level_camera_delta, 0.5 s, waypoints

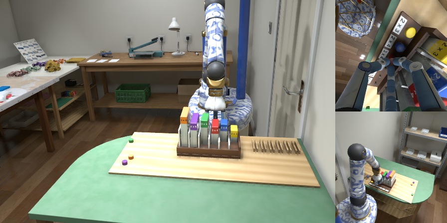R 174 541 1087, -3 99 -15, -19 -15 -97, 9, tips 0 -12 147, 11 6 147, -12 7 147. Base. Camera 596, -2 38 92, 100 5 0

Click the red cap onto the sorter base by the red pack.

R500510500499500500495t500503500i498499500m503499500 B500500500
